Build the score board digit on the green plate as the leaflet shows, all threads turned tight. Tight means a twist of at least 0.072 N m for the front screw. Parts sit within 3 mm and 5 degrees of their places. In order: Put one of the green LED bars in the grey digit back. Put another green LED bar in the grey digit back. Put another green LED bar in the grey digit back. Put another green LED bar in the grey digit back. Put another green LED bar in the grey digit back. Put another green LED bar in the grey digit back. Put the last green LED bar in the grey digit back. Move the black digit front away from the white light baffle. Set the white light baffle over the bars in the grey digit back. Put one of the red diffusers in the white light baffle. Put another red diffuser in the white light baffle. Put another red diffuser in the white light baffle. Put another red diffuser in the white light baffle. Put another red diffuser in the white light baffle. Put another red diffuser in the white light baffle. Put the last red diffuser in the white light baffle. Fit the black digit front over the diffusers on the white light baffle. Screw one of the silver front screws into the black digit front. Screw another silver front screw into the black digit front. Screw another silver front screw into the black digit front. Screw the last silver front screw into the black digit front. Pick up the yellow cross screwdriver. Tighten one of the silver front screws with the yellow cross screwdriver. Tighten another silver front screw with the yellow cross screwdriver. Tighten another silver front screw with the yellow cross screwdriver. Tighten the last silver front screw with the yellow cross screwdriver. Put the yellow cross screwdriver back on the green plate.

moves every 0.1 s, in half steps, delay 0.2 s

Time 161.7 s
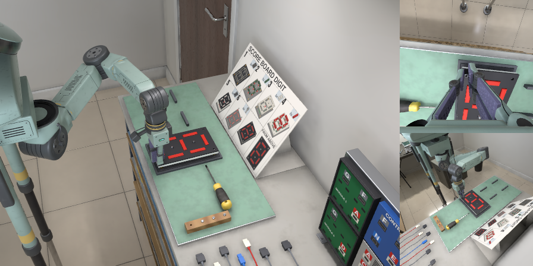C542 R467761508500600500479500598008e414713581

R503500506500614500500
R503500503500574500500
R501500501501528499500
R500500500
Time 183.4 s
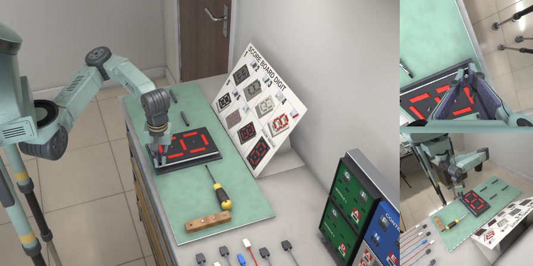C542 R468762507500600500405500531008e416714580

R496500504500624500500e491496503
R497500506500626500500e494504503
R499500507501624501500e497506503
R500500506501626501500e494494503
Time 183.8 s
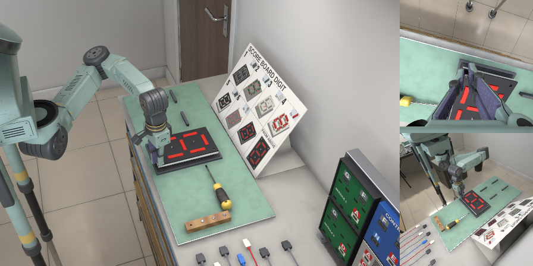C542 R467762508500600500465500594008e414714581

R501500507500626500500
R503500506500616500510
R503500503500576500507
R501498501
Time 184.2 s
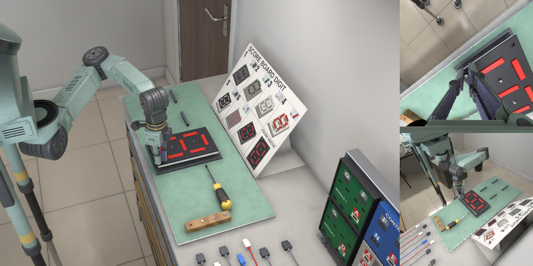C542 R467762510500600500549500587008e414717581

hold
R500500500500492500500
R497500497500450500500e493474499
R497500494500404500500
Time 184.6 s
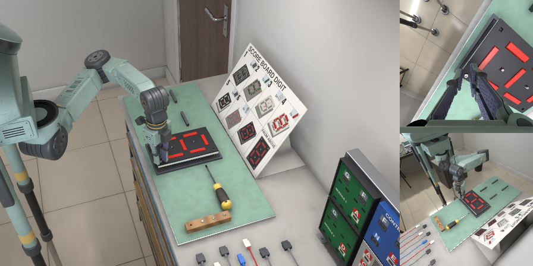C542 R467761510500600500559500581015e415718581

R499500493500380500500
R500500494500376500500
R500500494500376500500
R503500494500376500500
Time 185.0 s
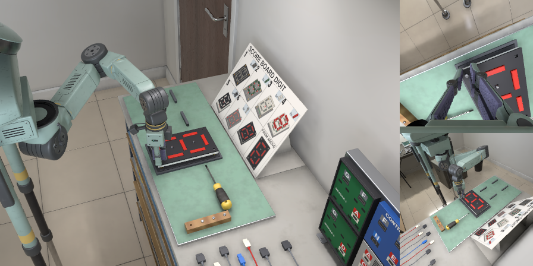C542 R467761508500600500486500599015e413709580

R504500493499376499500
R506500494499376499500e494468491
R506500497500378500500e500482494
R507500499500376500500e506498497
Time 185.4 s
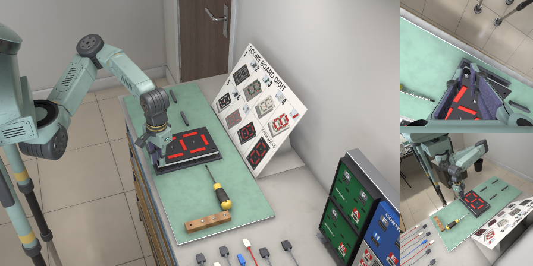C542 R468761507500600500414500551015e411700578

R506500500500378500500e503496497
R507500501500374500500e503502500
R506500503500376500500e500498500
R506500503499374499500e499502501
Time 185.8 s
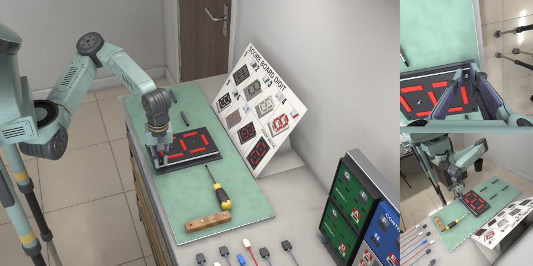C542 R469761507500600500406500465015e412699577

R504500507500376500500e496498501
R504500507500376500500e499502501
R501500507500374500500e494496500
R500500506500376500500e494502503
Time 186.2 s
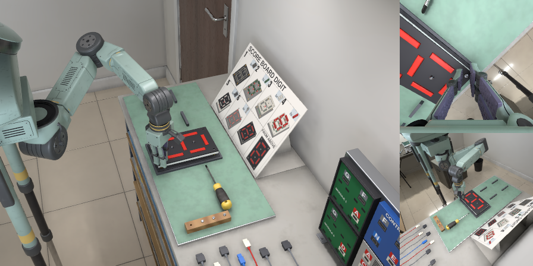C542 R470761508500600500469500405015e412699577

R497500506500378500500e493500501
R499500504500386500500e494496500
R499500504500424500500e497498500
R500500503500470500500
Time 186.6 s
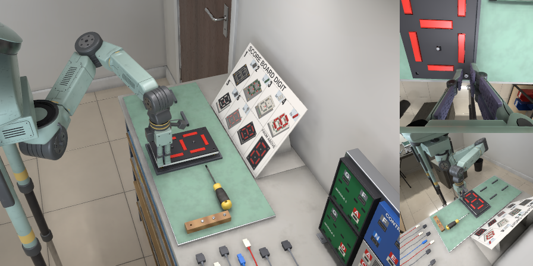C542 R470761509500600500553500415015e410698578

hold
hold
R500500500500500500485
hold
R500502500
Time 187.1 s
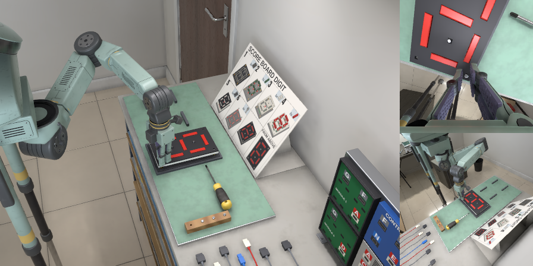C542 R470761510500600500564500423014e410699578

hold
hold
hold
R500502500500508500500
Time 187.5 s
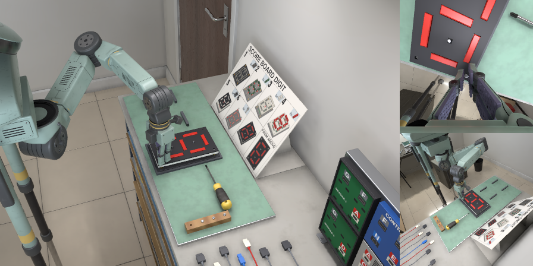C542 R470761510500600500564500423008e410699578

R501502496500550500500
R503502494500596500500
R501502493500618500500
R500502492500622500500
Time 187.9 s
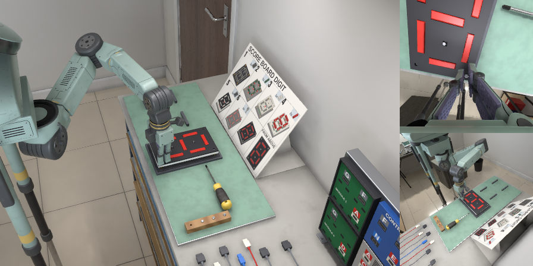C542 R470761509500600500534500406008e412702578

R499502493500624500500e520552506
R497502494500626500500
R497502494500624500500
R496502496500624500500e503510500
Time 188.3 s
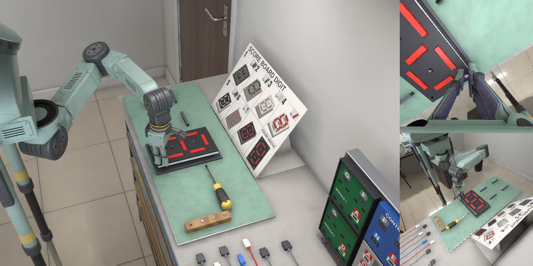C542 R470761508500600500448500415008e416712579

R494502497500624500500
R493502499500624500500e496500501
R494502500501624501500e496494501
R493500501501626501500e496496501
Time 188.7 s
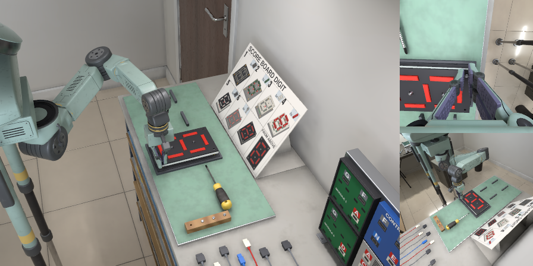C542 R469762507501600500401501487008e416714580

R494500503501624501500e494498503
R496500504499626501500e496510504
R497500506500624500500e491498503
R497500506500622500500e494504503
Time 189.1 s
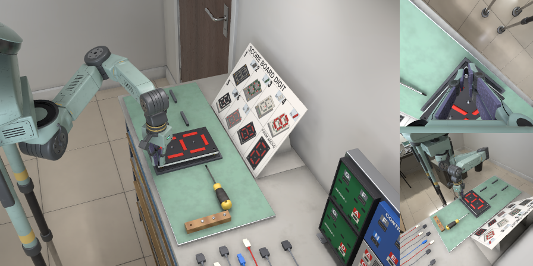C542 R467762508500600500429500570008e415714580

R499500507500624500500e492490500
R500500506501622501500e497500503
R503500506501624499500
R503500506501616499510
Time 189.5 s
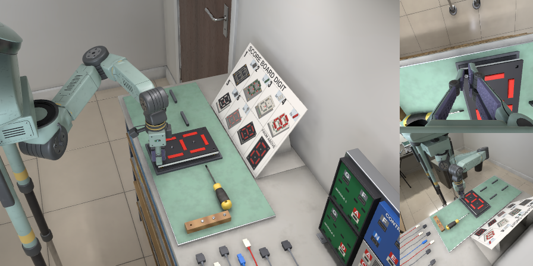C542 R467762509500600500510500600008e414714581

R503500503500574500507
R501498501500530500500
hold
R500500500500492500500
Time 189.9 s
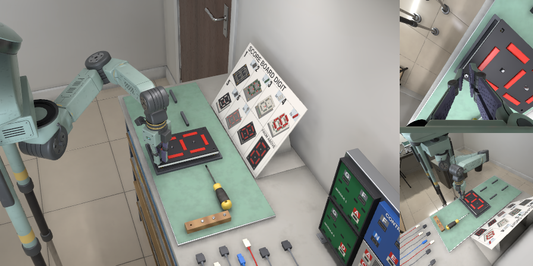C542 R467761510500600500561500579015e415719581

R499500496500450500500
R497500494500404500500e490462498
R497500494500382500500
R500500494500376500500
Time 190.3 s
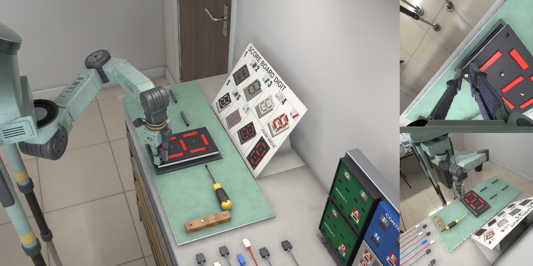C542 R467761509500600500531500595015e414716581

R501500493500376500500
R503500494500376500500
R504500496500374500500e489446489
R504500496499378499500
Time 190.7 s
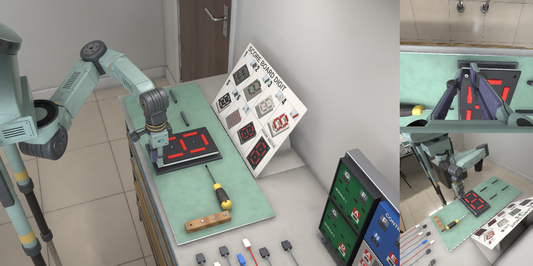C542 R467761508500600500444499583015e413706579

R506500497499378499500e494472491
R507500499499374499500e500488494
R508500500500376500500e508508500
R507500501500376500500e504498499
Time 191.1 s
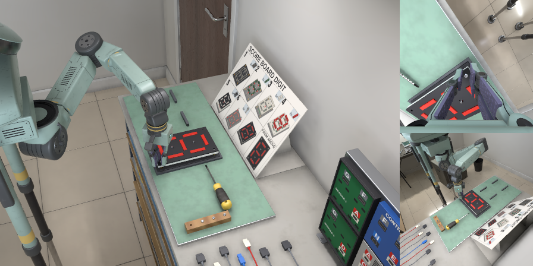C542 R468761507500600500400500509015e411699577

R506500503500376500500e504508501
R504500504500376500500
R504500504500376500500e499504501
R503500506500376500500e496498501
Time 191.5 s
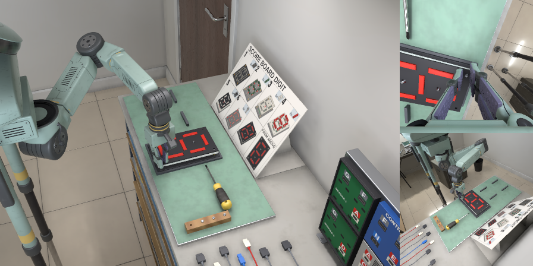C542 R470761508500600500431500427015e412698577

R503500506499376499500e497506503
R501500507501378499500e493494501
R499500507500376500500e496508504
R497500506500384500500e493496501
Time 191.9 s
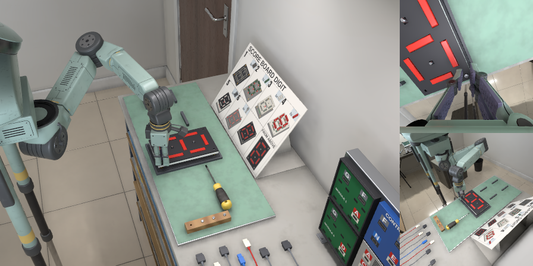C542 R470761509500600500513500401015e411699578

R499500504500424500500
R499500501500470500500
hold
hold
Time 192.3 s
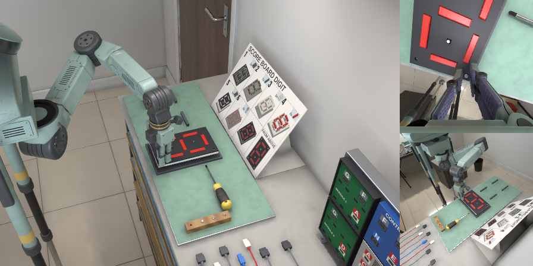C542 R470761510500600500564500423015e410698578

R500500500500500500485
hold
R500502500
hold
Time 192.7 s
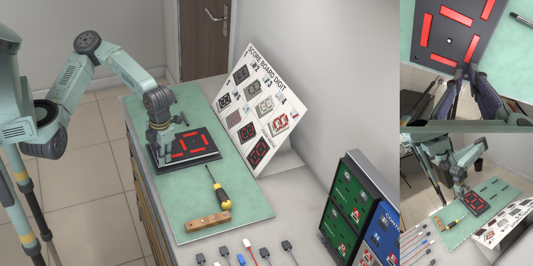C542 R470761510500600500564500423009e410698578

hold
hold
R500502500500508500500
R503502497500550500500
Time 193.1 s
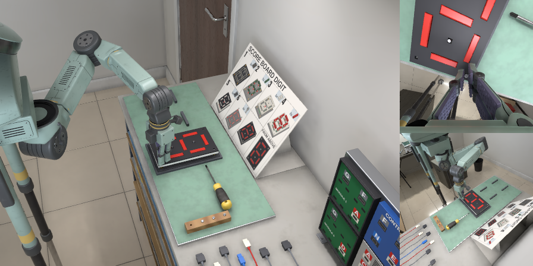C542 R470761510500600500564500423008e410698578

R503502494500596500500
R501502493500620500500
R501502493500622500500
R499502493500624500500e521552504
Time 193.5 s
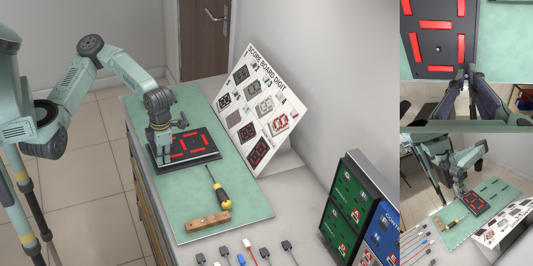C542 R470761509500600500513500401008e413703579

R497502494500624500500
R497502494500624500500
R496502496500624500500e507520501
R494502497500624500500e500504500
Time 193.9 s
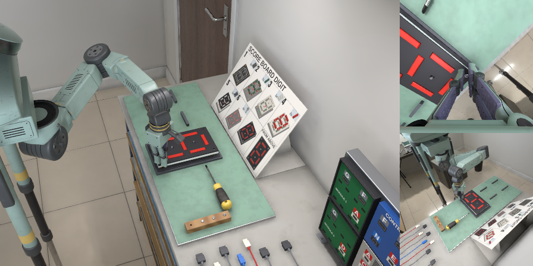C542 R470761508500600500430500428008e416713579

R494502497500626500500e499504501
R494502500500624500500e496500501
R493502501501624501500
R494502503501624501500e496498501
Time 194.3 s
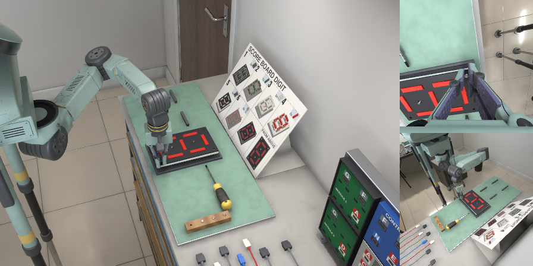C542 R468762507501600500400501510008e416714580

R494500503500624500500e493498501
R496500504500622500500e489490503
R497500506500624500500e493498501
R499500507501624501500e496500501
